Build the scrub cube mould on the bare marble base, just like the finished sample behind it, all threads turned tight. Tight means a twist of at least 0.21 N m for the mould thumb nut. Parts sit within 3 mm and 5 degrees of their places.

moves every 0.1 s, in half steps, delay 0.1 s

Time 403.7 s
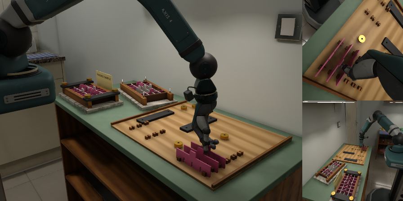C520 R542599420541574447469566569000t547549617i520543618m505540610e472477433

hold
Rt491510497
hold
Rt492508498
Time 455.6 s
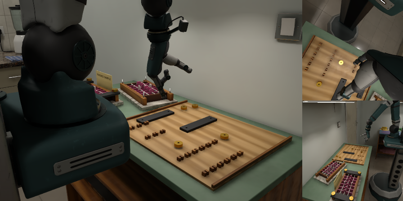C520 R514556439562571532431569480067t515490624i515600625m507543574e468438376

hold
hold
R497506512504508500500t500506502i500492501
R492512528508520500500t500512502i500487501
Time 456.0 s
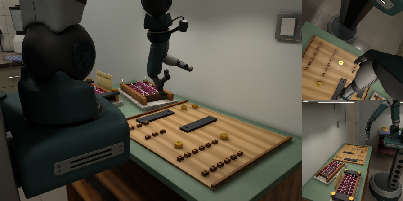C520 R514556439563571532431569481070t515488623i515603625m507543574e468438377

R487520547514532503500t500511501
R484526561520542503500t500511500
R481530573524550505500t500509499i500494499
R479532579525554510500t500510500i500491500
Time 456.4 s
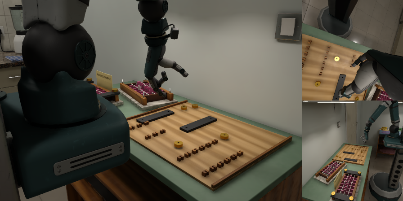C520 R512561449568569523428569507049t515502625i515590626m507543574e470440385

R479534583527556512500t500503500i500501500
R479534585529554514500t501509500i501492500m500500499
R479534585531554516500t500503500i500496500m499500500
R479532583531552518500t500503500i500497500
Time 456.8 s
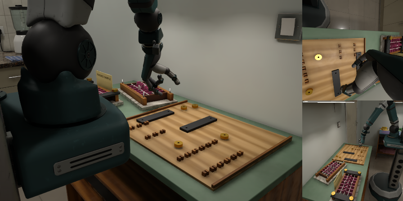C520 R509568465568573509433557547037t516511625i515582626m507543574e473446398

R479532583531552520500t500506499i500494499
R479532581533552522500t501518498i502483497m500500497
R479532581533550524500t500503500i500496500m501500500
R481534581532548526500t499495501i499507501
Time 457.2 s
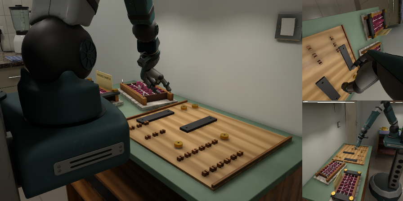C520 R506575482558581501450534580020t516522624i516570624m506543573e475453409

R481540579532548528500i499511501
R483548577532544530500t500495500
R486562561527534524500
R489574541519524517500
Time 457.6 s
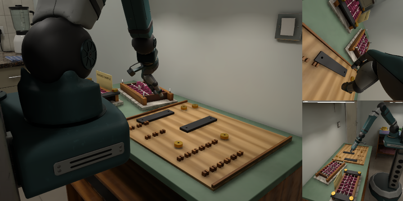C520 R502584498541591504475507597033t515514625i515580625m507543574e476463421

R493568520
R496548508504504502500
R498524502
R498508500502500500500
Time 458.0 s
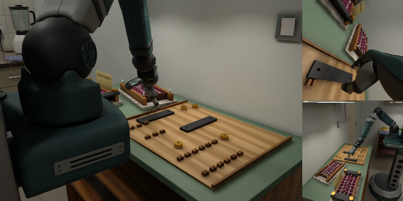C520 R501597502536593506483500599033t515514624i515580625m507543574e478471427

hold
hold
R498514498502494494500
R498530496503486488500
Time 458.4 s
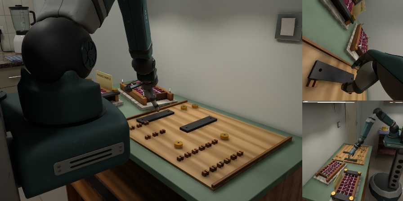C520 R501597502537593507483500598033t515514624i515580625m507543574e478472427

R496538496503486486500
R496536496503488488500
R498530496
R500524498
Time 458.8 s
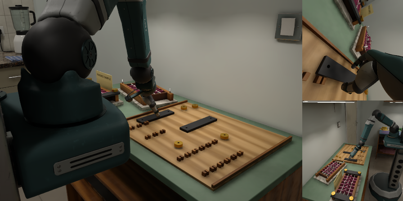C520 R500605501544589512473500596033t515514624i515580625m507543574e478477431

hold
R500504500
hold
hold
R502500500498506506500
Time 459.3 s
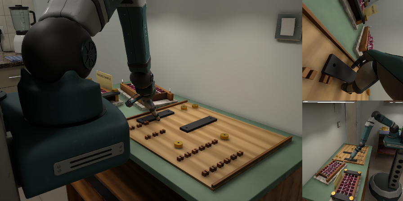C520 R500607501544589512473500596033t515514624i515580625m507543574e478478432

R502498502497512512500
R502498502497514514500
R502500500497514514500
R502500500497516514500
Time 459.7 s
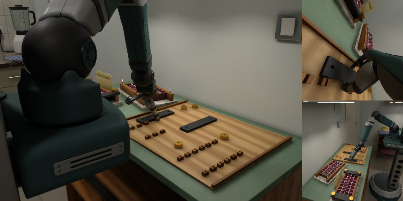C520 R501607501538592507481500598033t515513624i515580625m507543574e479478431

R504500500499516514500
R504500500499516514500
R504500500499518514500
R502500500499518514500
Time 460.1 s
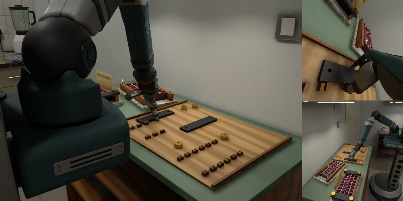C520 R501607501529596502493500600033t515514624i515580625m507543574e480478431

R502500500499518514500
R504500500499518514500
R504500500501518512500
R506500498501518512500
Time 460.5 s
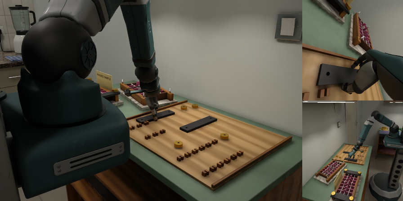C520 R501607501519598499506500600033t515513624i515581625m507543574e480478431

R504500498501518512500
R504500498501518512500i499499500
R504500498501518512500
R504500498501516512500
